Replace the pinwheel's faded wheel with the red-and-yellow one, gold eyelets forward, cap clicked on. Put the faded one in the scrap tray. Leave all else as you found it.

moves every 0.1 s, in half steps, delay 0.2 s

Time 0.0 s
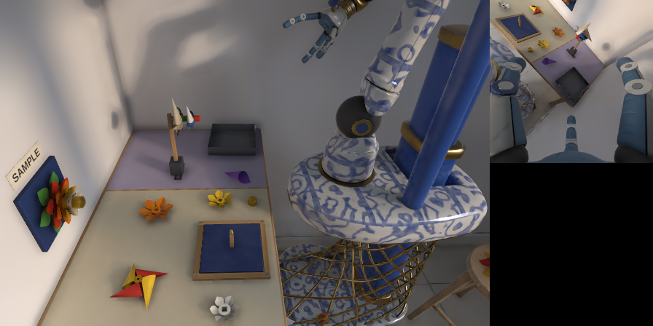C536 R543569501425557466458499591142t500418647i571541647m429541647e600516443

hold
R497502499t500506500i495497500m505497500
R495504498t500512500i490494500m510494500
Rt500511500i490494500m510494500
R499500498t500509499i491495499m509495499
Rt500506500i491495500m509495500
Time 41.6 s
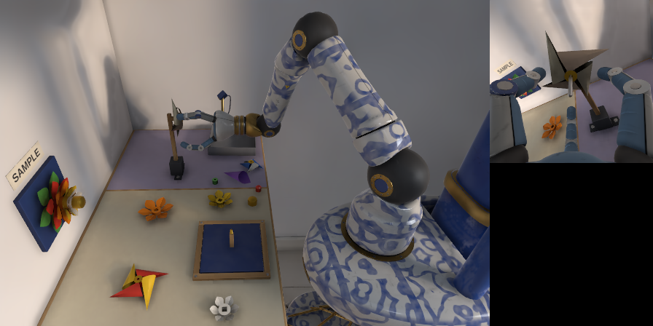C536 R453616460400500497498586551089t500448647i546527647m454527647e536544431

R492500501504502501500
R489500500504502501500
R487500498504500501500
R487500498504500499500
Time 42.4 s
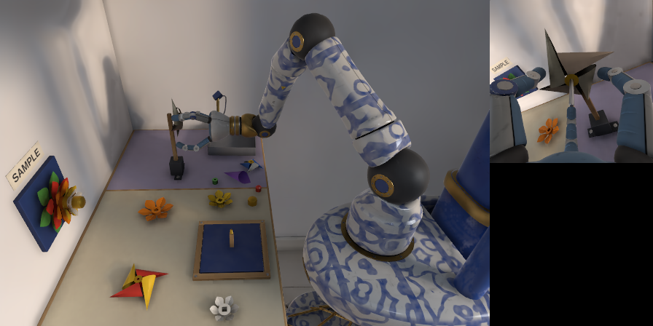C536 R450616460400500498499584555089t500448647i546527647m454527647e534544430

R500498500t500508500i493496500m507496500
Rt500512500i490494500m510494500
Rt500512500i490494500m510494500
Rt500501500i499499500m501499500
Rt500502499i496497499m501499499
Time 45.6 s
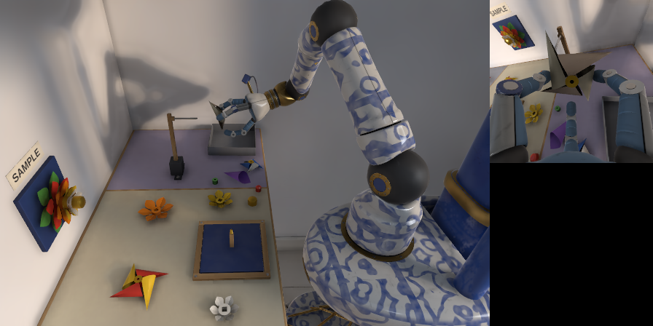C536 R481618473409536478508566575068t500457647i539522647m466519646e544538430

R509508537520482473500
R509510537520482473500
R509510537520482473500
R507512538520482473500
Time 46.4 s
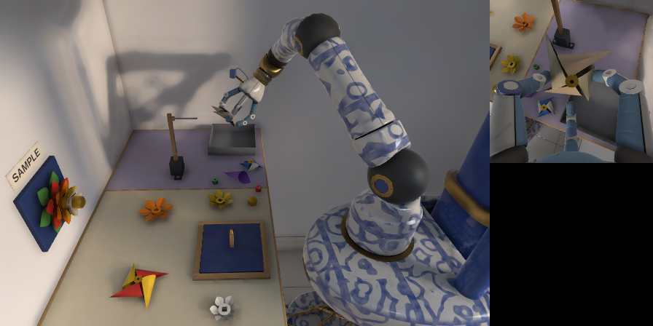C536 R486624490439575473505537593068t500458647i539522647m466519646e537545433

R504522535520482473500
R503524533520480473500
R503526533520480473500
R503528531520482473500
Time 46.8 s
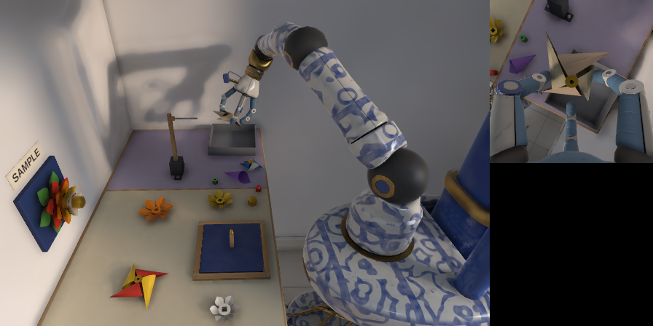C536 R488629498460589478497523597067t500458647i538522646m466519646e532552435

R501530527521482475500
R501534525521482475500
R500534523520482473500
R499532520519484476500
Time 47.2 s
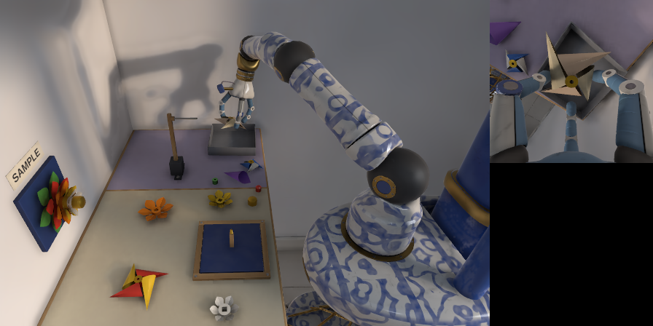C536 R489635505480597487486510598067t500458647i538522646m466519646e527560437

R499528515516486479500
R501520508510490486500
R500512506507494491500
R501506502
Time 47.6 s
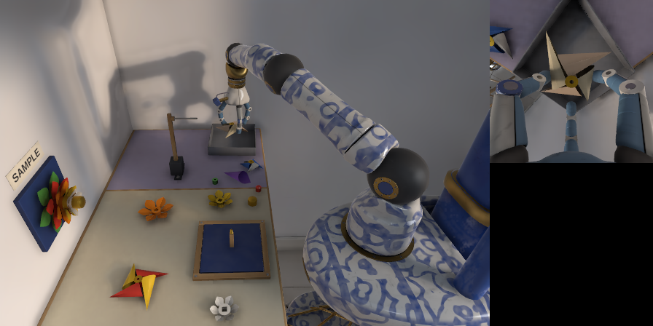C536 R489642509498600498475501597067t500458647i538521646m466519646e521567436

hold
R500500500
hold
hold
R498504501
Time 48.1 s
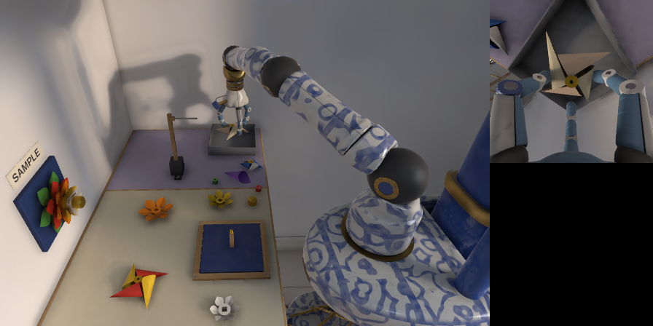C536 R490644510501600501474499596067t500458647i538521646m466519646e520568435

R498510501498502501500
R498522501
R498532501499502503500i496497500
R498538501499502503500
R500538500
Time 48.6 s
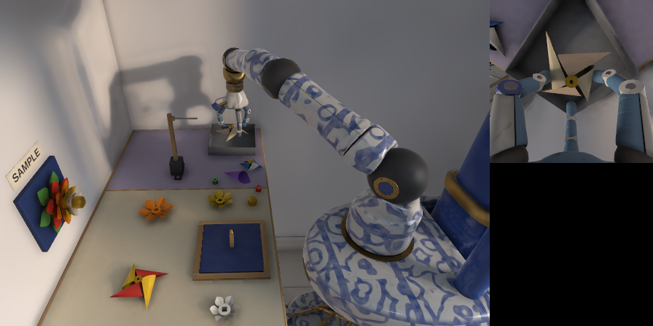C536 R489646510500600500474500597067t500458647i538521646m466519646e520570436

R500532500
R500524500
R500514500
R500508500t500503499i498497499
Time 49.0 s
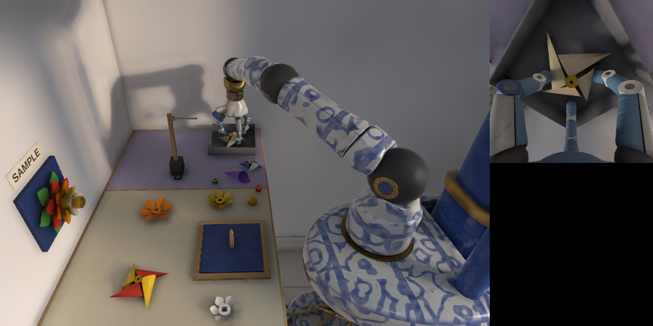C536 R489654510499600499475501597066t500458647i537522647m466519646e520574437

Rt500501500i500499500
Rt500499500i501500500
Rt500499500i502501501m498501500
Rt500498500m497501500
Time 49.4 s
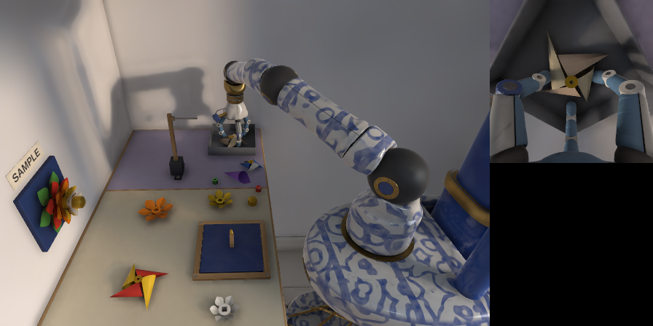C536 R489656510499600500475500597066t500458647i537522646m466519646e520575437

Rt500498500i503502501m496502500
Rt500495500i507504501m492505501
Rt500493500i510506501m489506501
Rt500495500i512506501m489507501
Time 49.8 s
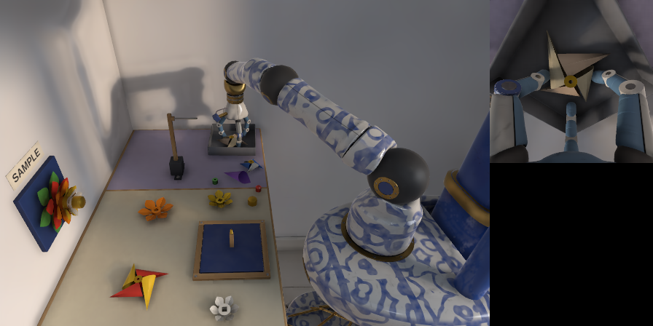C536 R489656510499600500475500597070t500455647i537522646m465520646e520574437

Rt500498500i511506500m490506500
Ri509504500m492505500
hold
hold
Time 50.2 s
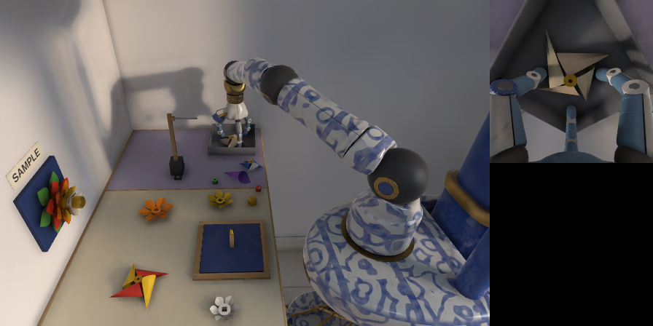C536 R489656510499600500475500597087t500449647i545526647m455526646e519574437

Rm498501501
R500504500497500499500i502501500m500500501
Ri501500500m501499501
Ri499500500m502499501
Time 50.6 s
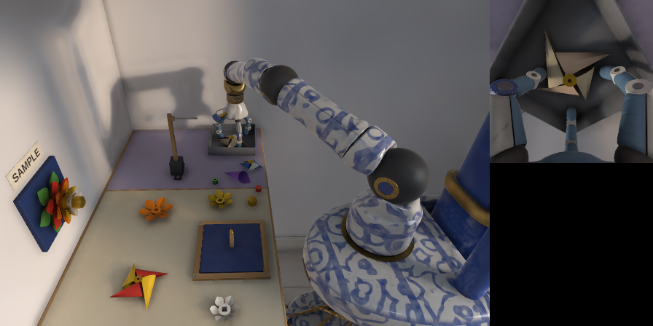C536 R489656510499600500475500597093t500449647i549528647m451528646e519574437

R501502497t500498500i499500500m501500500
R501492497i498500500
R501476497498502501500i498499500m501499500
R501450491497504503500i497499500m502499500e500472489
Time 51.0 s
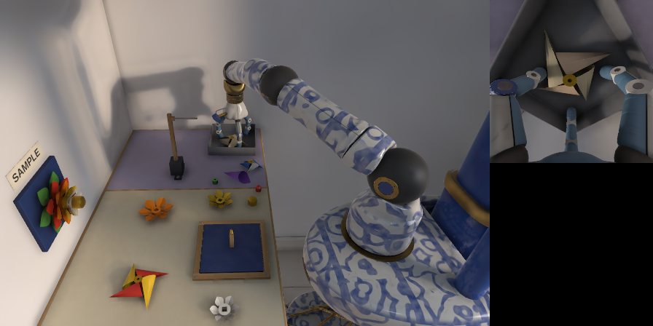C536 R489656510500600499475500597093t500448647i549528646m452528647e519575437

R501428485496504508500i498499500e502454482
R500414472495508510500m501499500
R504410458492514514500i499499500
R505420443488518519500
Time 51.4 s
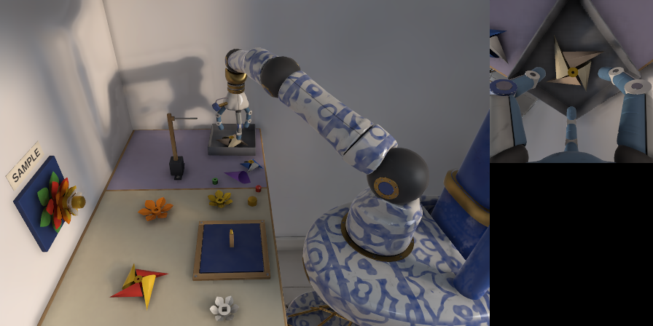C536 R489644507496600498478501598091t500447647i547527646m454527647e520568435

R502432431485520523500
R503448420486520524500
R501462410484520525500
R501476404484520525500
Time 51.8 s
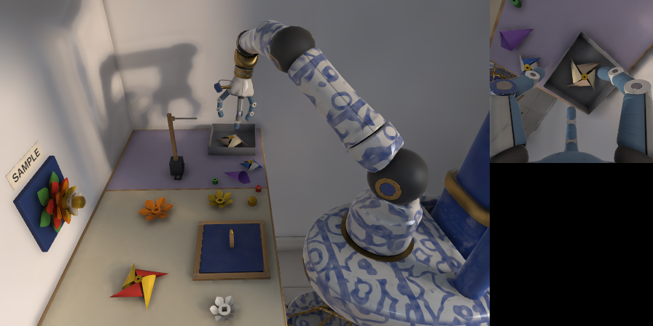C536 R489627494480597491491507599090t500447647i546527646m454527647e524550426

R502484399486518524500
R499490392485514523500
R496494391485508518500e535450445
R491496393490502512500
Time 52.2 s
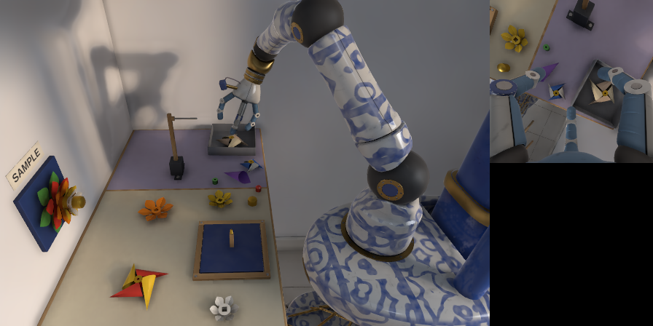C536 R489622472459590486503517598090t500447647i546527646m454527647e532532412

R487498390493498509500
R484498393495492504500
R479500397498486501500
R472502395501480497500
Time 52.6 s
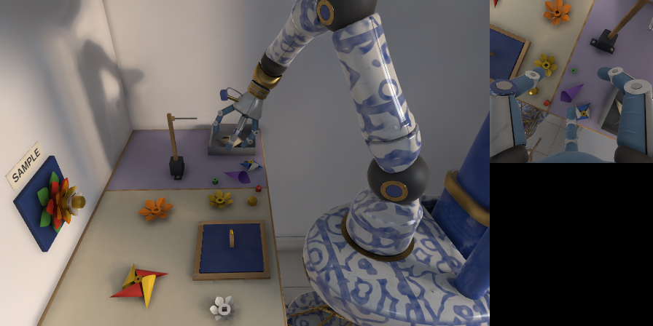C536 R487621448451585481503524597090t500447647i546527646m454527647e541522400

R470502396502476495500
R463504399506472493500
R459506404510470492500
R456506408511468490500
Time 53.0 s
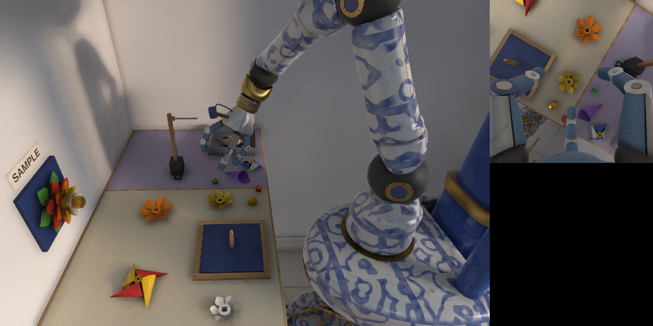C536 R481622425456586475488522597090t500447647i546527646m454527647e546518391

R452506409513466489500
R449508414514466491500
R448510421516468490500
R446512422516468490500
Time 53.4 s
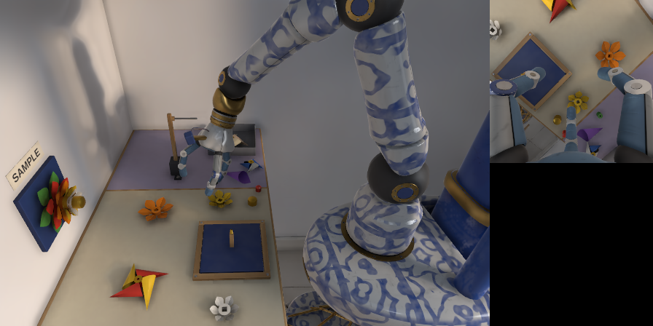C536 R471624404469592475466514593090t500447647i546527646m454527647e544517384

R445512424516468490500
R445516426516468490500
R444520429517468489500
R443524431518468491500
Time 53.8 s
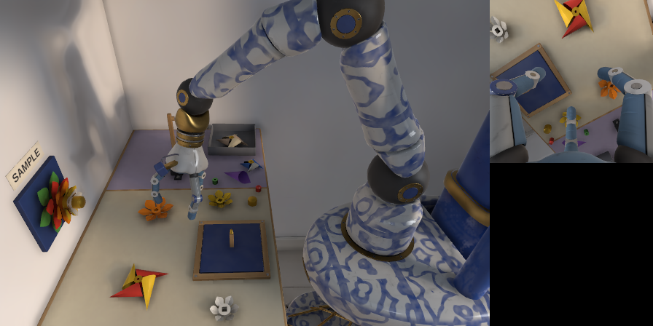C536 R460626388483596480445507583090t500447647i546527646m454527647e535521377

R444530435516468492500
R447540436516470492500
R448550440516472492500e443560448
R456558450513476495500
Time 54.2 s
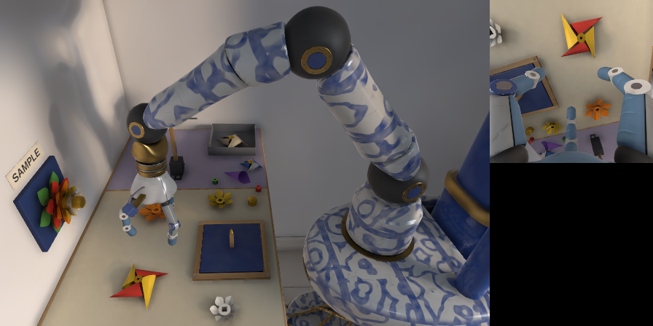C536 R448633373494599490426502568090t500447647i546527646m454527647e523530368

R468558465509482497500
R482544481506490498500
R490532491503494501500
R497516497501498502500
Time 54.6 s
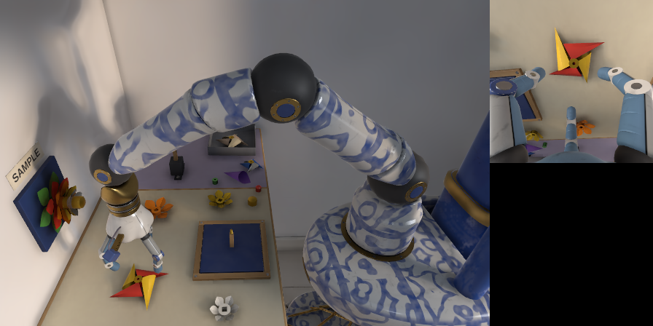C536 R439645363500600499417501555090t500447647i546527646m454527647e511543359

hold
hold
R500498500
hold
hold
